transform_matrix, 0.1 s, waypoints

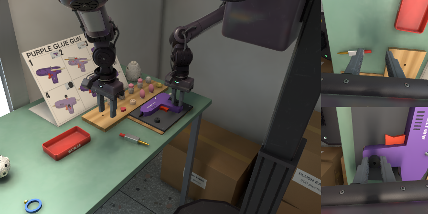R 342 -89 53, 0 0 -100, 99 11 0, 21. L 427 244 144, 0 0 -100, 100 0 0, 42. Base. Camera -154 832 705, 44 -71 -55, -82 -56 6
right matrix: -0.112 0.994 -0.002 0.342 0.994 0.112 -0.003 -0.089 -0.003 -0.002 -1.000 0.053; gripper: 0.021
left matrix: -0.001 1.000 -0.003 0.427 1.000 0.001 -0.003 0.244 -0.003 -0.003 -1.000 0.144; gripper: 0.042
base: 0.000 0.000 0.000

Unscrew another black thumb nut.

right matrix: -0.500 0.866 -0.001 0.342 0.866 0.500 -0.005 -0.087 -0.004 -0.003 -1.000 0.053; gripper: 0.012
left matrix: -0.008 1.000 -0.008 0.427 1.000 0.008 -0.003 0.244 -0.003 -0.008 -1.000 0.144
